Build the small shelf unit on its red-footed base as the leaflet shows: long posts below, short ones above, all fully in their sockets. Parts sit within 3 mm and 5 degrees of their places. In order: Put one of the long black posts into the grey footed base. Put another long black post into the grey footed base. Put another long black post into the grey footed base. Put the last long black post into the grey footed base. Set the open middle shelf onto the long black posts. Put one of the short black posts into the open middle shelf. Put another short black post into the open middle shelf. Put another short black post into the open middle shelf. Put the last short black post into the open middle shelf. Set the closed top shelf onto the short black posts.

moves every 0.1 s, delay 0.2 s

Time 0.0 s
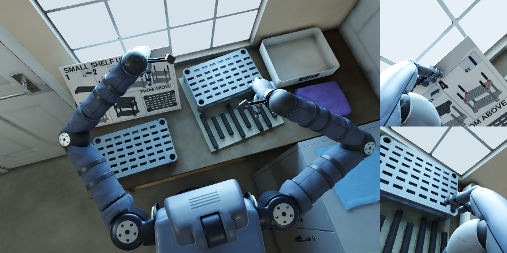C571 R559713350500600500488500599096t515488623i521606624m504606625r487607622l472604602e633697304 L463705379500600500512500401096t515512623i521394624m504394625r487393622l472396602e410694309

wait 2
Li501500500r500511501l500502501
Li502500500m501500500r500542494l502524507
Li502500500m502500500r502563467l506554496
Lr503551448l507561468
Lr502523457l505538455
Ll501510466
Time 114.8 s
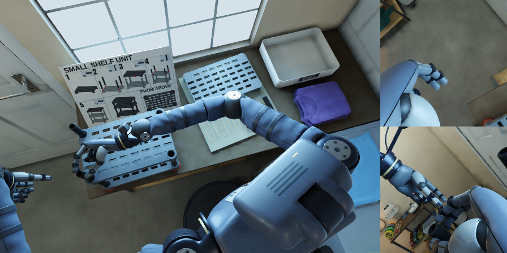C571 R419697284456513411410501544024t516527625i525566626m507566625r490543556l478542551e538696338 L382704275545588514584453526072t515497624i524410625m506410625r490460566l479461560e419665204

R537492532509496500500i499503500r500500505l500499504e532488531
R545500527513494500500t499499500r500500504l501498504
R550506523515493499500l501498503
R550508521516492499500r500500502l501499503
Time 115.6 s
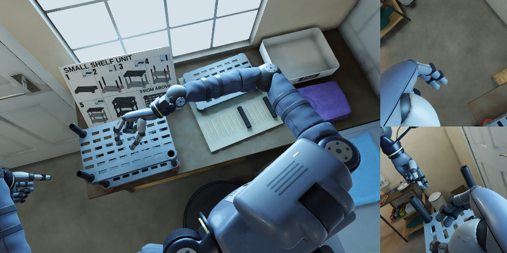C571 R456698307469545416405489529027t515526625i524568625m507567625r490541564l479539558e571689361 L382704275545588514584453526072t515497624i524410625m506410625r490460566l479461560e419665204

R550509521516492499500r500500502
R550510520517492499500r500499501
R549510520517492499500e542491505
R549510520516492499500e543490503
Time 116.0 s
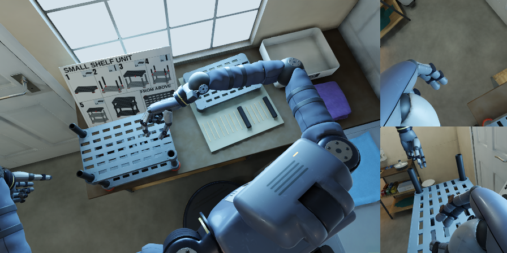C571 R474703315477562425403485517027t515526625i524568625m507567625r490541566l479539560e584688365 L382704275545588514584453526072t515497624i524410625m506410625r490460566l479461560e419665204

R550511520516492499500
R550512520516492500500
R550514519516492499500
R550516517516492499500
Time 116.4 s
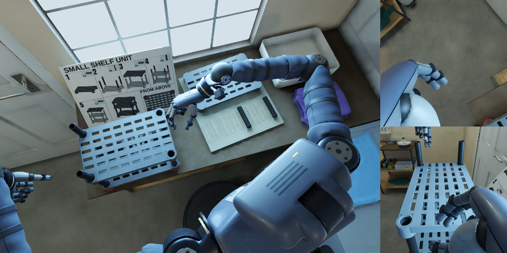C571 R496708325485578440401483503027t515526625i524568625m507567625r490540566l479539560e603685366 L382704275545588514584453526072t515497624i524410625m506410625r490460566l479461560e419665204

R549518516517492499500e543492489
R549520516516493499500
R548521515516493499500
R548523513516493499500
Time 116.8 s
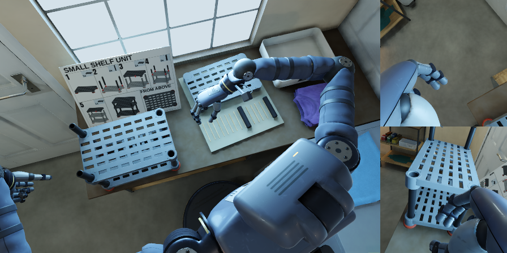C571 R517715333490591459402485489027t515526625i524568625m507567625r490540566l479539560e622683362 L382704275545588514584453526072t515497624i524410625m506410625r490460566l479461560e419665204

R548524512515493499500
R547526512515493499500
R546528510515493499500
R546529509515494499500
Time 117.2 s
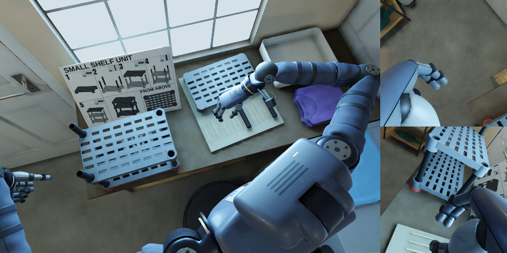C571 R540727340494598483404490475027t515526625i524568625m507567625r490540566l479539560e644680351 L382704275545588514584453526072t515497624i524410625m506410625r490460566l479461560e419665204

R545531508514494499500
R542534507513494499500
R532539506510495499500
R521542504507497499500
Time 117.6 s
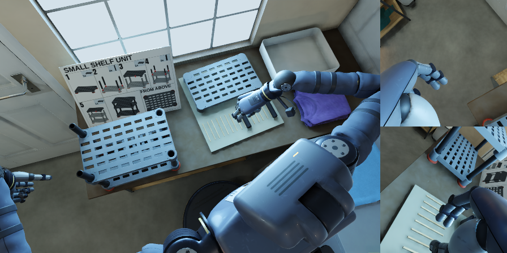C571 R557738344496600501406496466027t515526625i524568625m507567625r490540566l479539560e655677341 L382704275545588514584453526072t515497624i524410625m506410625r490460566l479461560e419665204

R510536503504499500500
R504524501
R501512500
L500500500
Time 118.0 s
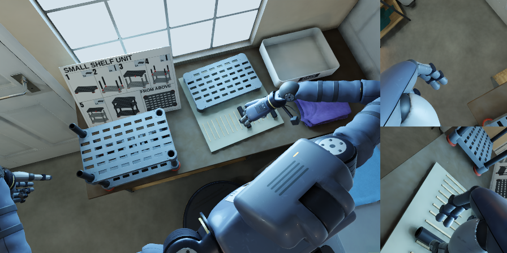C571 R565754346496599510407500462027t515526625i524568625m507567625r490540566l479539560e659676336 L382704275545588514584453526072t515497624i524410625m506410625r490460566l479461560e419665204

hold
hold
L500500500
hold
R499503500
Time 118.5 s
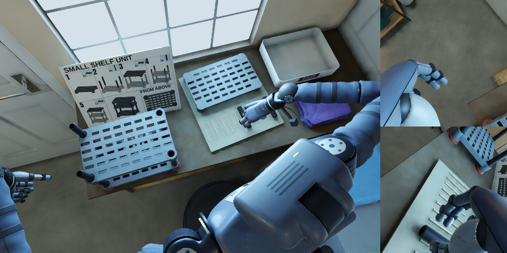C571 R565756346496599510407500462027t515526625i524568625m507567625r490540566l479539560e659677337 L382704275545588514584453526072t515497624i524410625m506410625r490460566l479461560e419665204

R499509500
R500514500
R500517500
R500516500
R500512500
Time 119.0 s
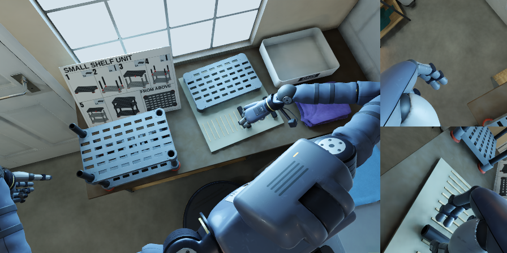C571 R564759346496599510407500462027t515526625i524568625m507567625r490540566l479539560e658679338 L382704275545588514584453526072t515497624i524410625m506410625r490460566l479461560e419665204

R501507500
hold
hold
Rt500506499i500497500m500496500
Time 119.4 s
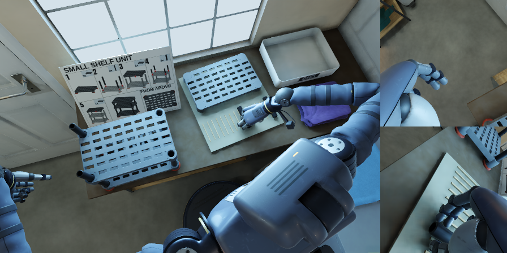C571 R564764346496599510407500462027t515526625i524568625m507567625r490540566l479539560e657681339 L382704275545588514584453526072t515497624i524410625m506410625r490460566l479461560e419665204

Rt500507499i500496500m500495500
Rt500506500i500496500m500495500
Rt500499500i500495500m500495500
Ri500495500m499500500
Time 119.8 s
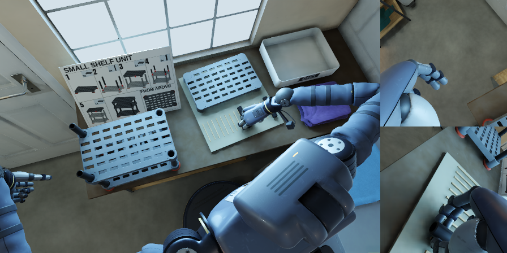C571 R565764346496599510407500462020t515529624i524565625m507564626r490540566l479539560e657681338 L382704275545588514584453526072t515497624i524410625m506410625r490460566l479461560e419665204

Rt500503499i500500499m499498499
Rt501510498i499499499m500497498r500500499l500500499
Rt501515497i499497499m500494498r500500497l500500497
Rt502516495i499494498m500492497l501500497
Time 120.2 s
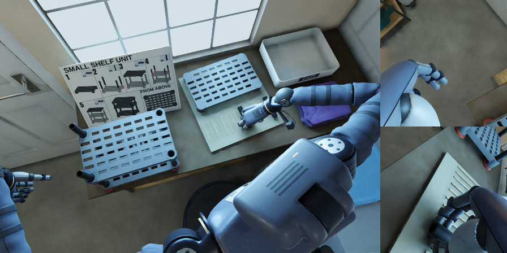C571 R565764346496599510407500462020t515529624i524563625m506563626r490540566l479539560e657681338 L382704275545588514584453526072t515497624i524410625m506410625r490460566l479461560e419665204

Rt501515496i499493498r500500497
Rr500500497l501501497
hold
Rr500500497l500500498
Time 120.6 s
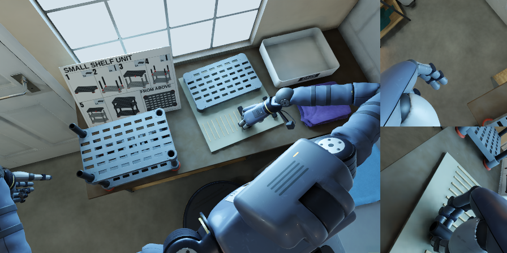C571 R565764346496599510407500462017t515531624i523563625m507563626r491540562l479539556e657681338 L382704275545588514584453526072t515497624i524410625m506410625r490460566l479461560e419665204

R500499500r499500497l500500498
R500491500
R498481499499500500500
R489470497496502501500r500501498l500501498
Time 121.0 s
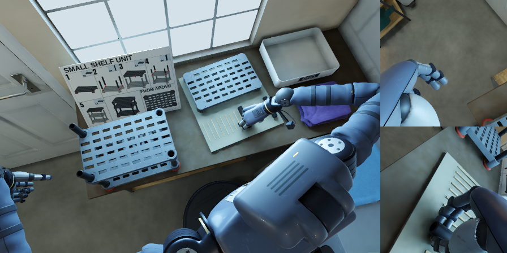C571 R565764346496599510407500462017t515531624i523563625m507563626r490540559l479539553e657681338 L382704275545588514584453526072t515497624i524410625m506410625r490460566l479461560e419665204

R478463495493505502500e495494507
R466464492489507503500
R458468490485509504500m499491497r500502499l500501499
R455471489483510505500
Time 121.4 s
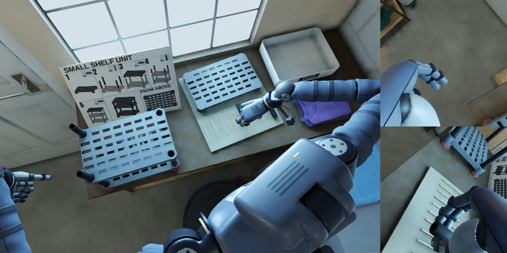C571 R558751344494600503406496467017t515531624i523563625m507563626r490541557l479540551e657678339 L382704275545588514584453526072t515497624i524410625m506410625r490460566l479461560e419665204

R455471490484511505500
R456471489485511505500
R456471489484510505500
R455472488484510505500
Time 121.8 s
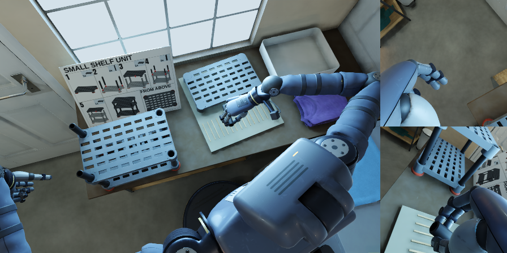C571 R539738339487597481403483484017t515531624i523563625m506562626r490542556l478541551e648682347 L382704275545588514584453526072t515497624i524410625m506410625r490460566l479461560e419665204

R455472489484510505500
R457472490484511505500e470504516
R459473491485511505500
R463475493485511505500
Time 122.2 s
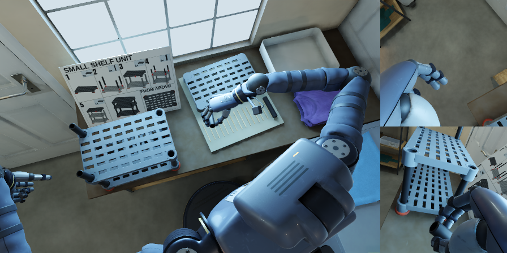C571 R520726333476589461403475503017t515531624i523563625m506562626r490542556l478541551e636687355 L382704275545588514584453526072t515497624i524410625m506410625r490460566l479461560e419665204

R466476495484510505500
R469476498484510505500
R471477501484511505500
R474478502484511504500
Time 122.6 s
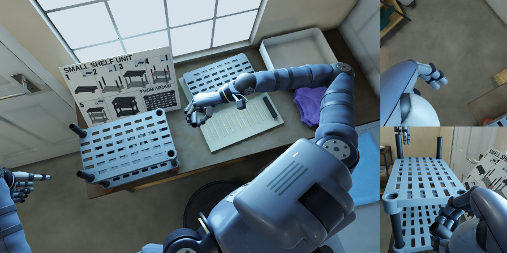C571 R503714330464576447407472524017t515531624i523563625m506562626r490542556l478541551e624688360 L382704275545588514584453526072t515497624i524410625m506410625r490460566l479461560e419665204

R476479503484510504500
R478479505485510505500
R480481507485511505500
R483482508484511505500
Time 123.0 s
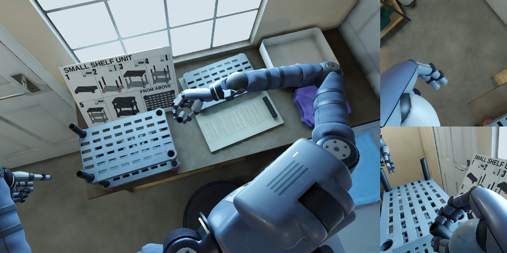C571 R492705330451560437414475543017t515531624i523563625m506562626r490542556l478541551e616690362 L382704275545588514584453526072t515497624i524410625m506410625r490460566l479461560e419665204

R484482509484511505500
R485482510484511505500
R485482510484511504500
R486483509484510504500
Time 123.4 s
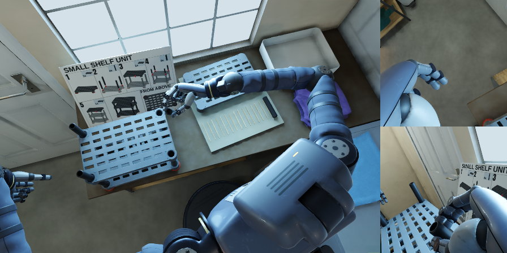C571 R484696334437541434423481561017t515531624i523563625m506562626r490542556l478541551e612696362 L382704275545588514584453526072t515497624i524410625m506410625r490460566l479461560e419665204

R486483509484510505500
R485488509484511505500
R486495509485510504500
R491506506490507503500
